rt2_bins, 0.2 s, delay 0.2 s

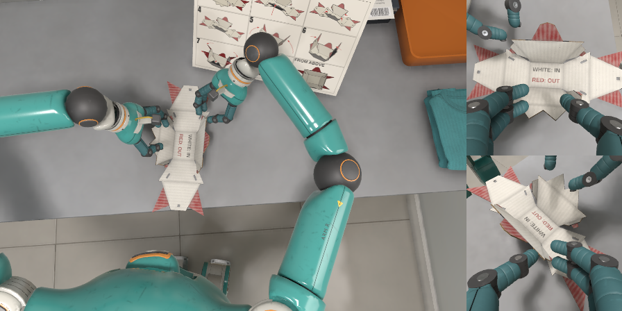R 529 -61 916, -36 50 -79, 66 73 16, 15, tips 0 -16 145, 12 16 146, -12 16 146. L 459 49 936, 6 -38 -92, -100 -2 -6, 38, tips 0 28 146, 12 -27 147, -12 -27 147. Base. Camera 242 -149 1772, 21 2 -98, 8 -100 0

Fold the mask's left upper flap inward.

0 130 128 125 128 127 136 230 128 125 129 128 130 129 128 130 129 128 128 128 128 128 128 178 128 128 128 128 128 128 128 128 128 128 128 128
